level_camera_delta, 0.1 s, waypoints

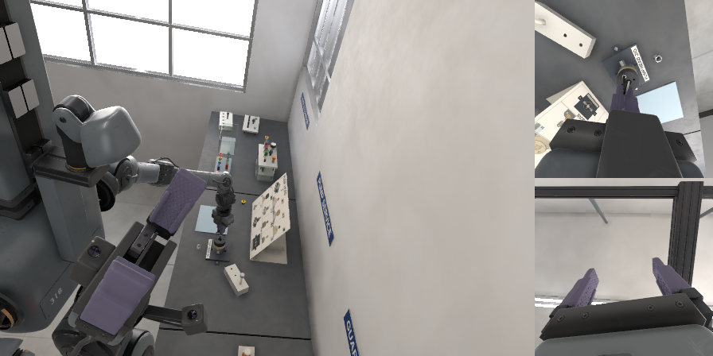R -47 208 185, 38 -92 -6, 20 2 98, 94. L -9 1220 1095, 0 100 -1, -80 1 60, 4. Base. Camera 1398, 11 62 78, 99 -17 0

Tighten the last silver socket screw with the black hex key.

R500501500499500501500 L500504500501580500496 B500500500
